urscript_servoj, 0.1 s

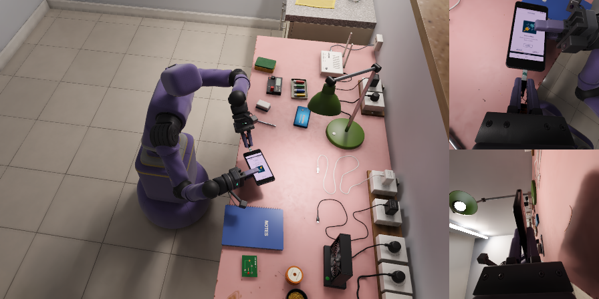R joints 34 26 33 117 81 -72 59, 460 -251 72, 84 55 0, 0 -1 -100, 8. L joints 108 10 -66 101 -108 73 29, 421 -136 82, 35 -63 -69, -87 -49 0, 9. Torso joints 87. Camera 451 -908 1143, -9 57 -82, 99 16 0
servoj([0.5956, 0.4479, 0.5781, 2.0489, 1.4187, -1.2541, 1.0222]) # right
rq_move(224) # right
servoj([1.8776, 0.1756, -1.1490, 1.7550, -1.8852, 1.2725, 0.5145]) # left
rq_move(222) # left
set_torso([0.087])

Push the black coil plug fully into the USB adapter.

servoj([0.5956, 0.4481, 0.5809, 2.0477, 1.4171, -1.2517, 1.0229]) # right
rq_move(255) # right
servoj([1.8833, 0.1747, -1.1462, 1.7491, -1.8783, 1.2780, 0.5111]) # left
rq_move(129) # left
